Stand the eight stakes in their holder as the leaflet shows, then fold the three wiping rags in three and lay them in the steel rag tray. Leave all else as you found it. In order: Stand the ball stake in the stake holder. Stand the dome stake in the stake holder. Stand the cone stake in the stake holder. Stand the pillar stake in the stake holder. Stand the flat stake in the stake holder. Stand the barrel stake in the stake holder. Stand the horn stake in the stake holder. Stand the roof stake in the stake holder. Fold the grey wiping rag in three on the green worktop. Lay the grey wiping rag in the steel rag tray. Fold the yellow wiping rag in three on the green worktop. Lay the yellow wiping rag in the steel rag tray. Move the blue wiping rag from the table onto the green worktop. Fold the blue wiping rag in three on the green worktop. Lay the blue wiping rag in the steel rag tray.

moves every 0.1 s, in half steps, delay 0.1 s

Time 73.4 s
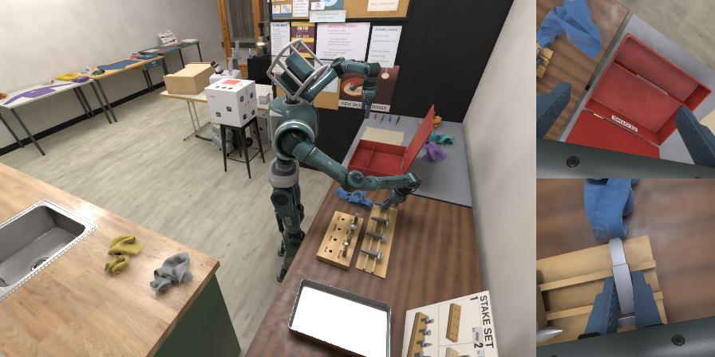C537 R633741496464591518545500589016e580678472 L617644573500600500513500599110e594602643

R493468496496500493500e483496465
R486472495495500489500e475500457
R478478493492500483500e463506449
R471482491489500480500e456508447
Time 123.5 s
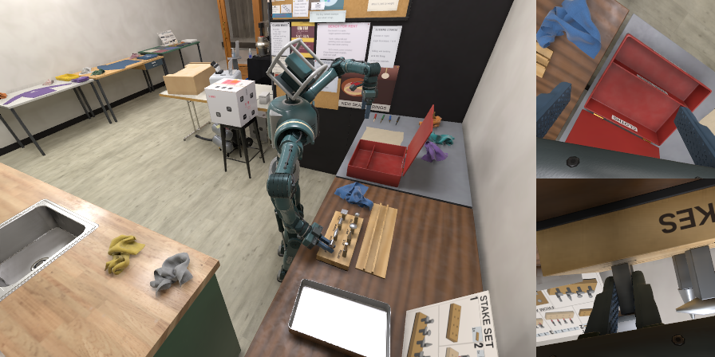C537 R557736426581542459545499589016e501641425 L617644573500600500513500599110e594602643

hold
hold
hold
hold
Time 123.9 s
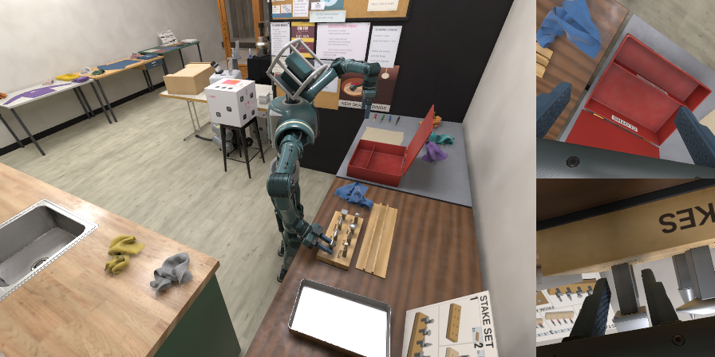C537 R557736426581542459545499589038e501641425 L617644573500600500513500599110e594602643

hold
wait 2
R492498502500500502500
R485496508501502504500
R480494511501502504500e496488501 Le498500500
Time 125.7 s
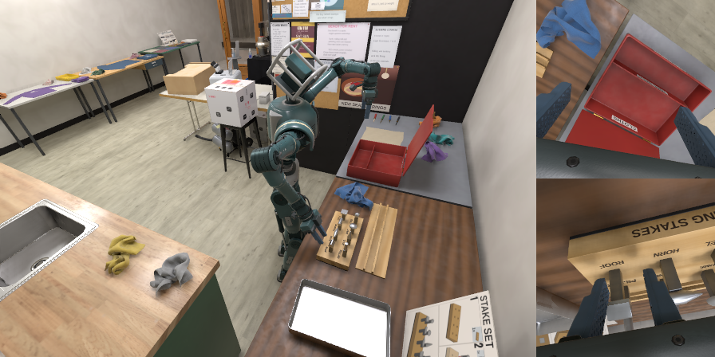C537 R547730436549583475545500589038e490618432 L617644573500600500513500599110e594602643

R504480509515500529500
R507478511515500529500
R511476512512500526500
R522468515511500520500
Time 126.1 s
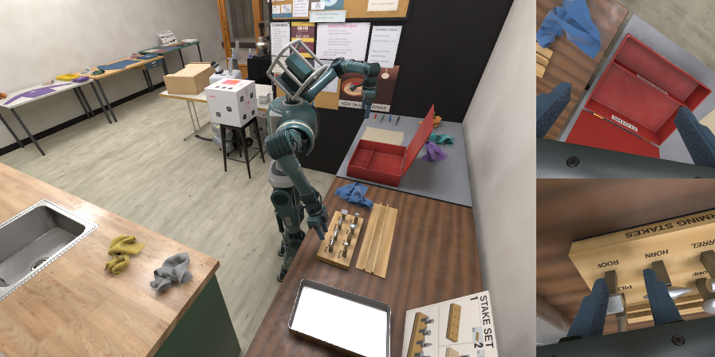C537 R548725438529594485545500589038e503605434 L617644573500600500513500599110e594602643

R535460518510500516500
R542456521507500513500
R544456520504500509500
R532468515503500505500
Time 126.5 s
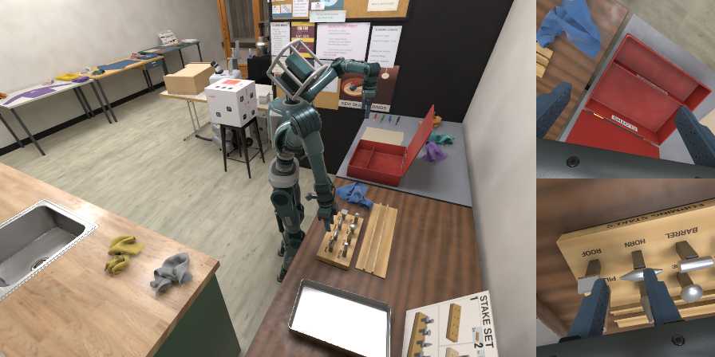C537 R555716442518598491545500589038e524591442 L617644573500600500513500599110e594602643

R521480509503500503500
R514486505503500503500e525484525
R514486505e513488518
R515486503500500502500e501490512
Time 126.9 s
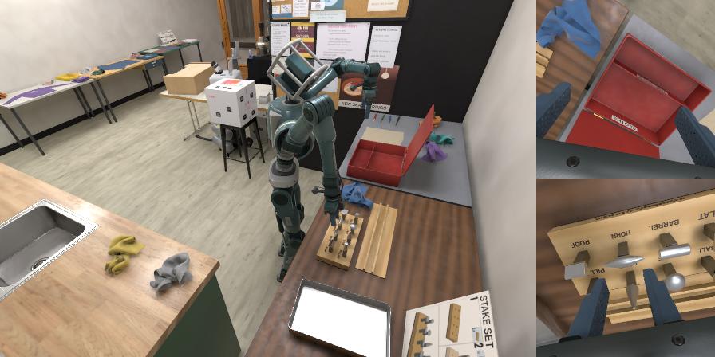C537 R560712444514599493545500589038e536584452 L617644573500600500513500599110e594602643

R514486505e489492507
R518480508503500503500e473494500
R526472512504500507500e447500484
R533466517506500509500e431512470
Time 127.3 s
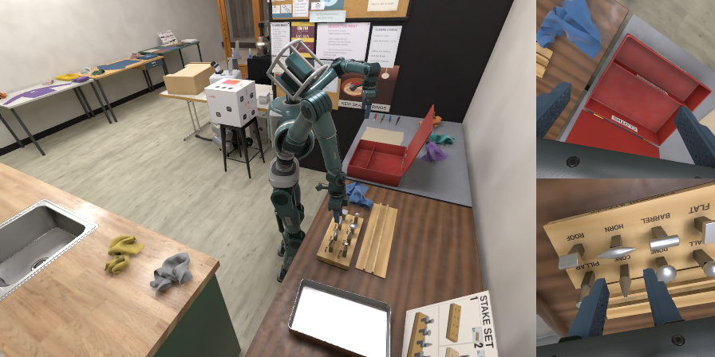C537 R565707446511599493545501589038e530582452 L617644573500600500513500599110e594602643

R533464519506500509500e441520469
R535464516504500507500e458522473
R532466515504500507500e473522474
R530468511504500507500e482524476
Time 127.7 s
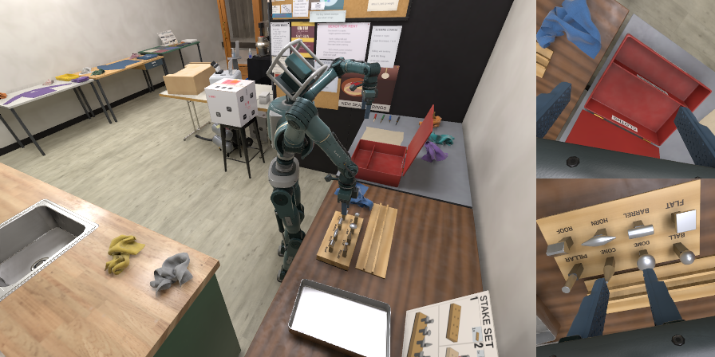C537 R572699449506600497545500589038e521585447 L617644573500600500513500599110e594602643

R525474510503500505500e486526477
R521478509503500503500e491524480
R518480508501500504500e499514486
R516484506501500504500
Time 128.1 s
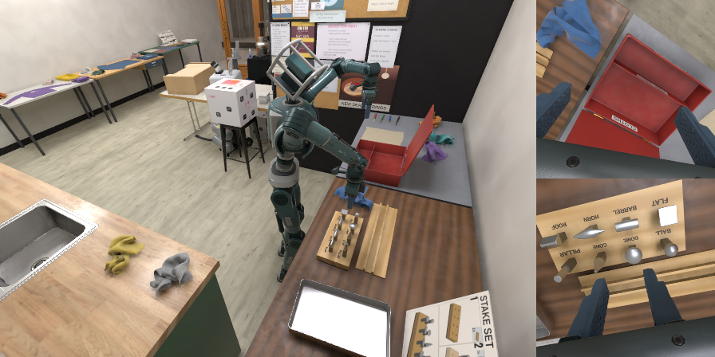C537 R577693452502600499545500589038e518591441 L617644572500600500513500599110e594602643

R512490505
R507494504502500501500
R504496501
hold
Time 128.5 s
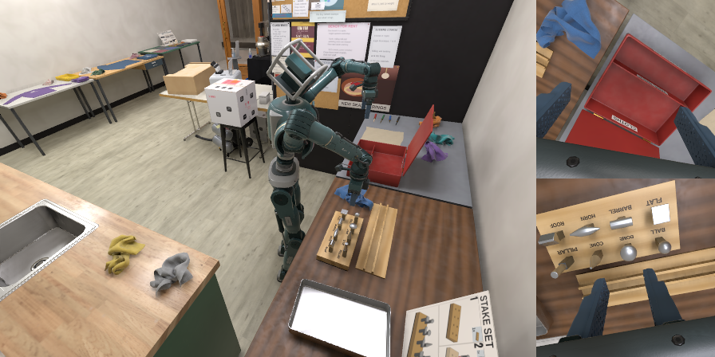C537 R579691453500600500545500589038e519592441 L617644573500600500513500599110e594602643

hold
hold
L499500506500496500500
L499498515501492498500
L499498523503488495500
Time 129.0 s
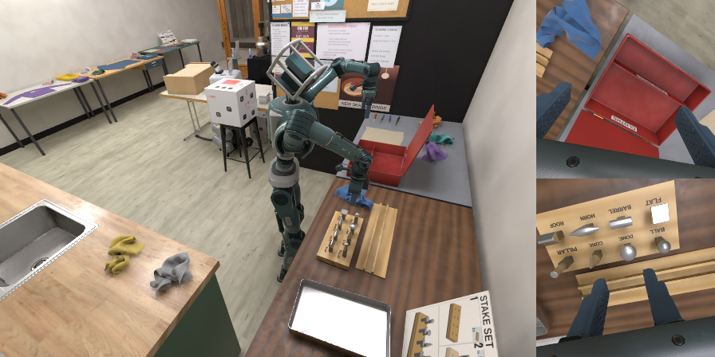C537 R579691453500600500545500589038e519592441 L617644573500600500511500599110e593602644

L499496529503486495500
L499496537503482495500
L498496544503478495500
L500494549504474493500
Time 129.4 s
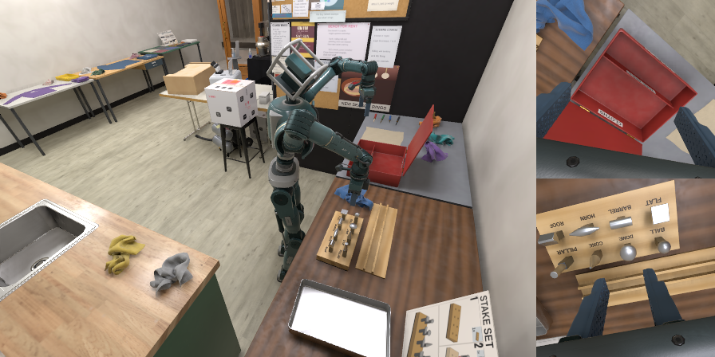C537 R579691453500600500545500589038e519592441 L617643579504600503501497600110e591602648

L499494554506472490500
L497494554506472490500
L499494554504472493500
L499494556504472493500
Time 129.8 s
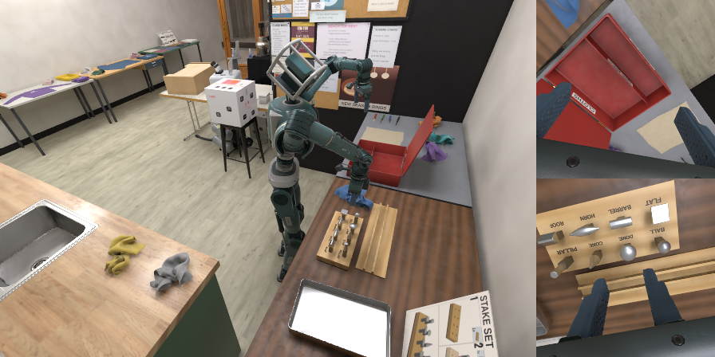C537 R579691453500600500545500589038e519592441 L616642591509599508480494598110e586602656

L497494556504472493500
L499494554506470492500
L499494554506470492500
L497494556504472491500e468504530
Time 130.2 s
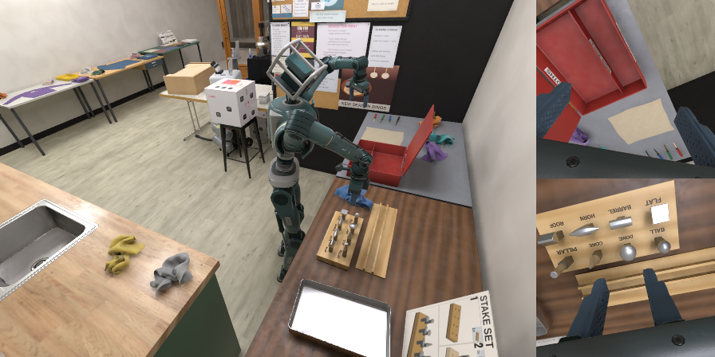C537 R579691453500600500545500589038e519592441 L616641605513598515455493589110e579604665

L497492556504472491500e463496527
L497492556506472492500e464494523
L497494554506472492500e471502524
L499494554506472490500e475510525
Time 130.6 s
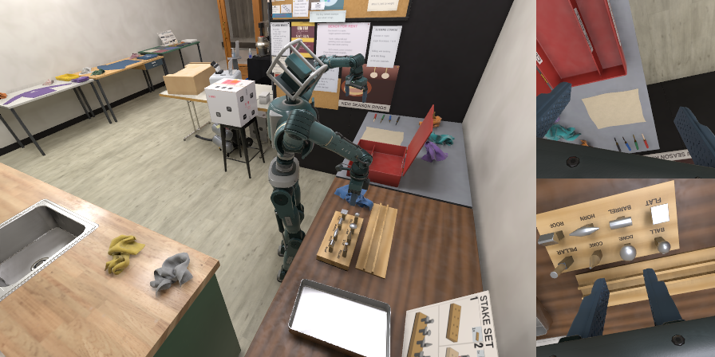C537 R579691453500600500545500589038e519592441 L615639618516596522437493577110e571604671

L499494556504472491500
L497492556504472493500
L497492556506472492500
L498494552506472492500e473504517
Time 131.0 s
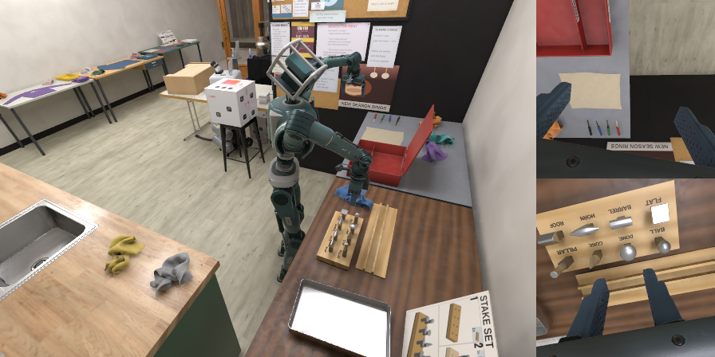C537 R579691453500600500545500589038e519592441 L614638629517595527423495563110e568607675

L497496548504474493500e468496514
L496494542504478493500e470494511
L496494536503482495500e475494508
L499496529503486495500e481494505
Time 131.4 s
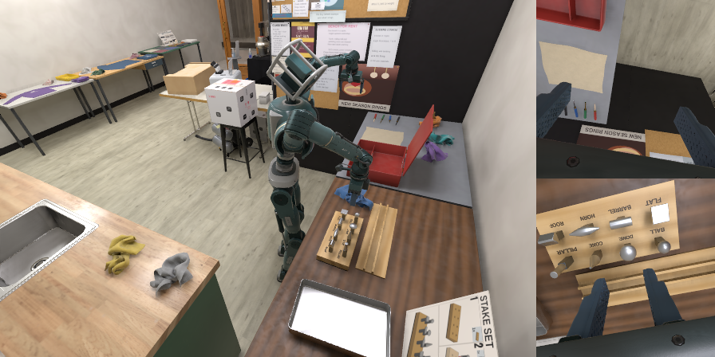C537 R579691453500600500545500589038e519592441 L613636639516593534412498547110e561608678

L500496525503488495500e484496504
L500498516501490498500e488496503
L499498513502494500500e494498501
Le496500501
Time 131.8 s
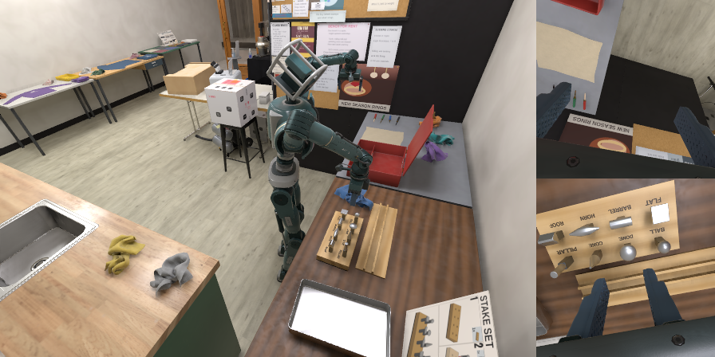C537 R579691453500600500545500589038e519592441 L613636645515592537407500537110e557607679

hold
hold
hold
R493496496498504500500
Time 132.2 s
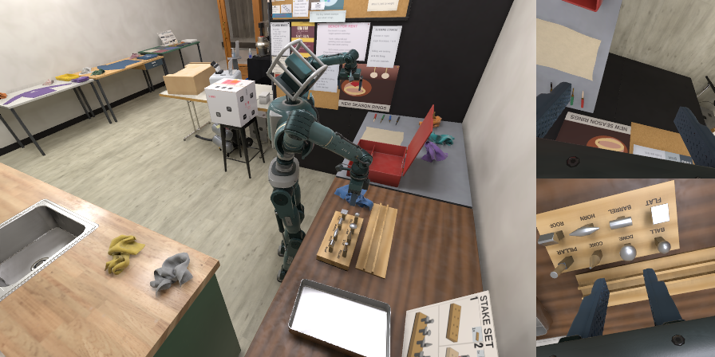C537 R579691453500600500545500589038e519592441 L613635646515591538407500537110e557607679

R485494489498508499500
R477490483496512499500
R472486478496516499500e463494507
R465484474493520498500e450500504
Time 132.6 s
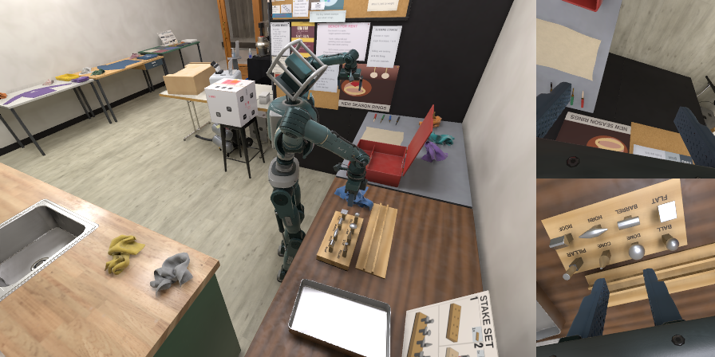C537 R575689449501600498553502585038e513590443 L613635646515591538407500537110e557606679

R457482469493524498500e440502506
R450478463493528498500e429506511
R445476460491530498500e423512515
R444476458489530498500e424516517
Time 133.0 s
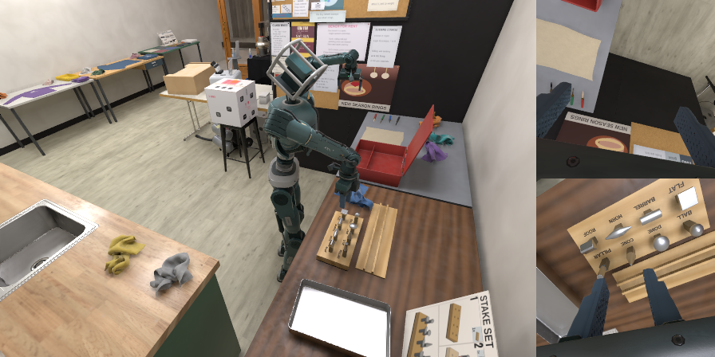C537 R564684441502600492569505572038e498592445 L613636646515591538407500537110e557606679

R443476458489530498500e425518520
R443474458491532498500e427520522
R443474458491532498500e432522525
R442474456491530498500e436526526
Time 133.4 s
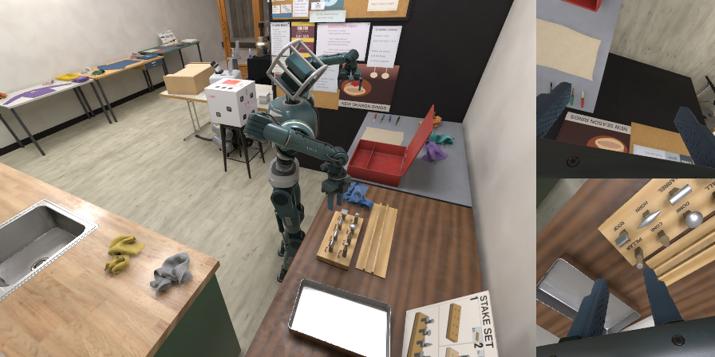C537 R553679433502599485583507556038e485595448 L613635646515591538407500537110e557606679

R443474458491530498500e438530525
R443474458489532497500e444534524
R443476458489532498500e447538521
R443476458491530498500e453542520
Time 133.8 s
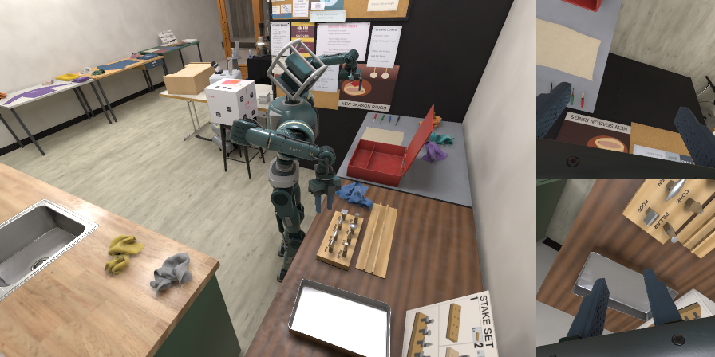C537 R539673422499597477595508531038e468604455 L613635646515591538407500537110e557606679

R443476458491530498500e457544517
R443474458491532498500e462546513
R443474458491532498500e469548510
R441476459491530498500e472548511
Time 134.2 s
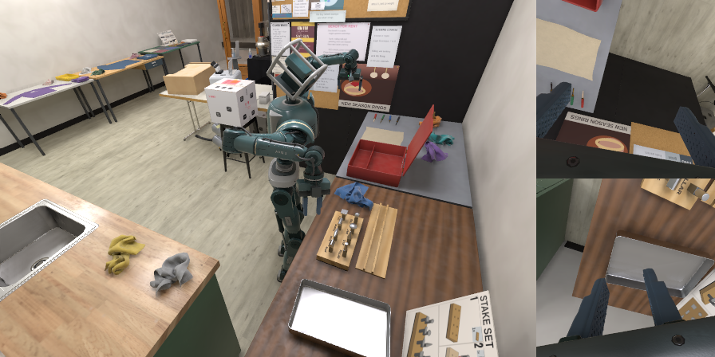C537 R526667412495596472599507507038e459615458 L613635646515591538407500537110e557606679

R441476459489530498500e475550508
R443474458489530498500e481540507
R445474460491530498500e488514511
R448478463491528498500e492508510
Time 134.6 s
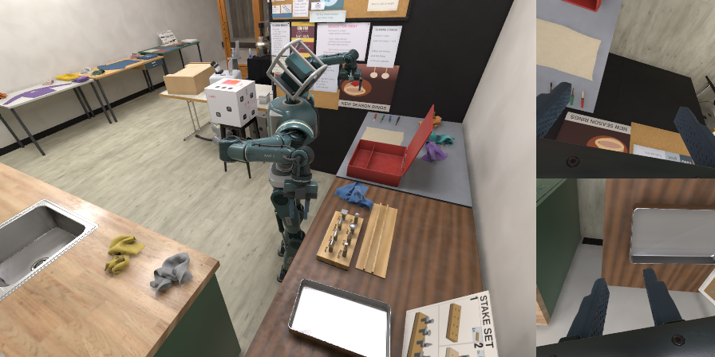C537 R515662404491594467599505486038e455622459 L613635646515591538407500537110e557606679

R451480467491526498500e492526502
R456482472493522498500e494520501
R463484474494520499500e499502502
R470486478496516499500
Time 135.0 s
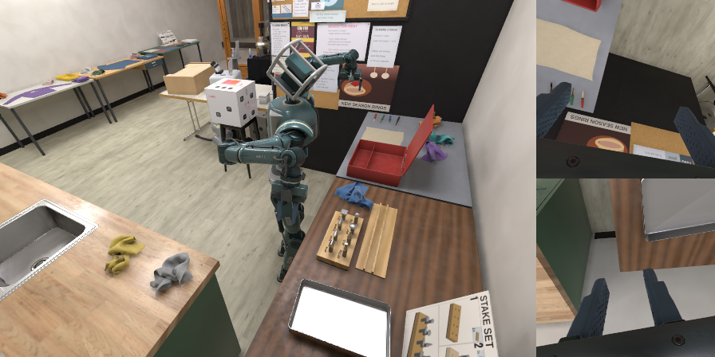C537 R504658396485592464594502466038e453626461 L613635646515591538407500537110e557606679

R477488483496512499500
R483492488496510499500
R488494493498506500500 L500500500
hold
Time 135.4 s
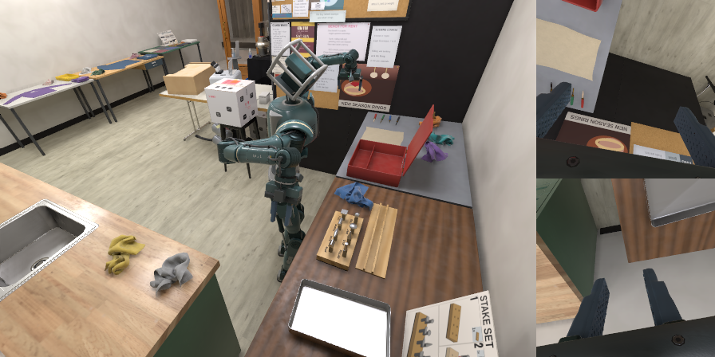C537 R500656393483591463591500459038e453625461 L613635646515591538407500537110e557606679

R500500498
hold
R500500500
R500500500500502500500
R494500501500506500500
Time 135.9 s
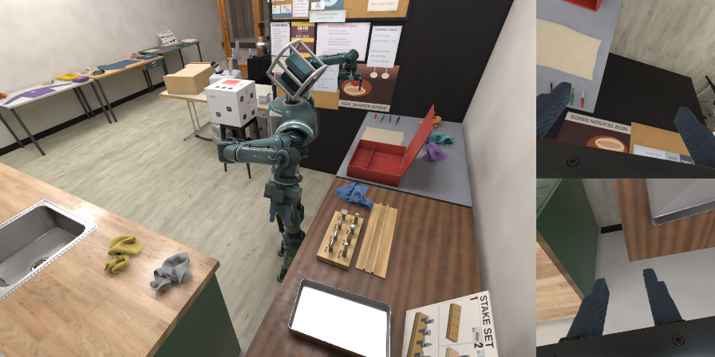C537 R499655393483591463591500458038e453625461 L613635646515591538407500537110e557606679

R486500501500508500500
R477500499500514498500
R471500499500520498500
R463500501500524500500
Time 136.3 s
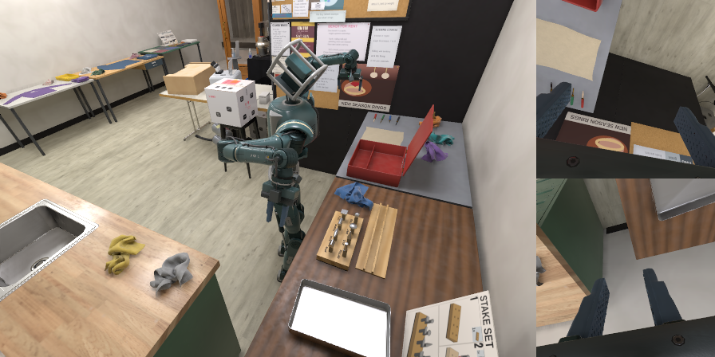C537 R495655393480592465586499449038e453625463 L613635646515591538407500537110e557607679

R459500502500526500500e495508505
R457500502502528500500e494518501
R457502502502528500500e496514501
R455500501500528500500e496516501
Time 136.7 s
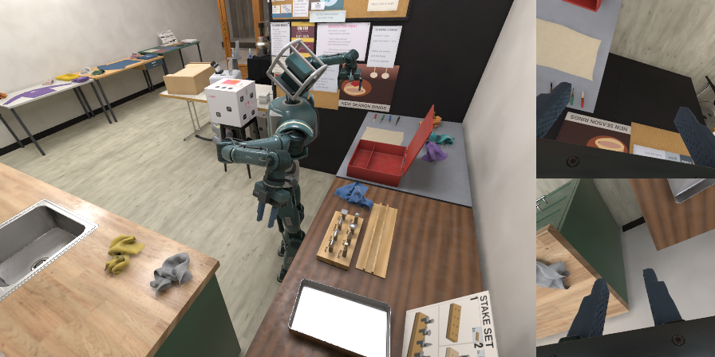C537 R487655393474592470575500434038e452626463 L613635646515591538407500537110e557606679

R455500503500528500500e496516501
R457500502500530500500e498510500
R457500500502530500500e498510500
R457500500502528500500e500510498
